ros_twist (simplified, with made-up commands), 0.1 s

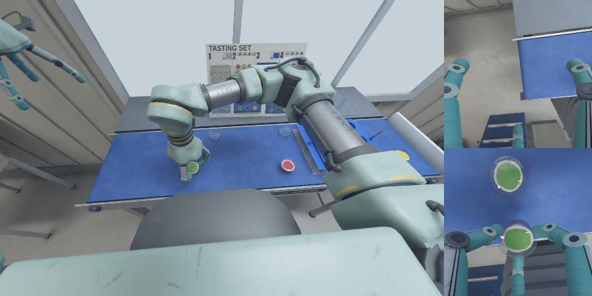R 335 76 84, 0 1 -100, -63 -78 -1, 47, tips 0 -32 146, 27 15 145, -28 16 146. L 520 458 272, 0 0 -100, 39 -92 0, 142, tips 0 82 147, 71 -41 147, -71 -41 147. Base. Camera 99 -3 509, 58 -5 -81, -8 -100 0

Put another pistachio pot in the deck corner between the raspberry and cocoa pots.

right_twist: {linear: {x: 0.009, y: -0.236, z: 0.012}, angular: {x: 0.01, y: 0.00, z: 0.15}}
right_gripper: {position: 0.032}
right_thumb: {thumb_x: 0.000, thumb_y: 0.000, thumb_z: 0.000}
right_index: {index_x: 0.000, index_y: 0.000, index_z: 0.000}
right_middle: {middle_x: 0.000, middle_y: 0.000, middle_z: 0.000}
left_twist: {linear: {x: 0.000, y: 0.000, z: 0.000}, angular: {x: 0.00, y: 0.00, z: 0.00}}
left_gripper: {position: 0.142}
left_thumb: {thumb_x: 0.000, thumb_y: 0.000, thumb_z: 0.000}
left_index: {index_x: 0.000, index_y: 0.000, index_z: 0.000}
left_middle: {middle_x: 0.000, middle_y: 0.000, middle_z: 0.000}
cmd_vel: {linear: {x: 0.000, y: 0.000}, angular: {z: 0.00}}
